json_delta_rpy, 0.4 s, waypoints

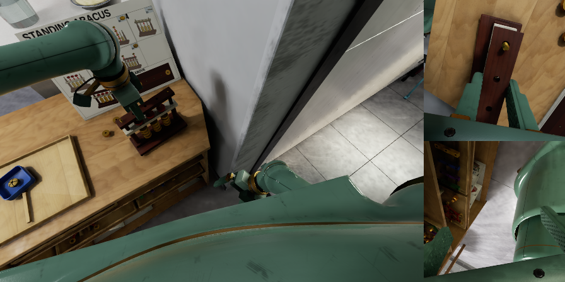R 238 -107 677, 9 56 -82, -63 -61 -48, 110. L 493 118 901, 1 -1 -100, 91 42 0, 29. Camera 138 -16 1323, 44 -11 -89, -25 -97 0

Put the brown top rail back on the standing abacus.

{"right": {"position": {"x": 0.4, "y": -0.1, "z": -0.8}}, "left": {"position": {"x": -0.6, "y": 0.5, "z": -3.2}, "rotation": {"roll": 0.2, "pitch": 0.2, "yaw": 0.0}, "grip": 0.17}}
